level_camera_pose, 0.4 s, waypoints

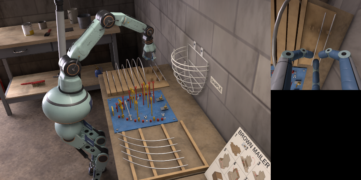R 61 910 1899, 9 99 12, 99 -8 -7, 16, tips 0 -15 133, 14 8 133, -13 8 133. Base. Camera 1871, -4 53 85, 100 7 0
R515728725509599512599492493016t500500500i500500500m500500500 B500500500

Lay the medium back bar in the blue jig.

R519749736511599513597487518016i499500500
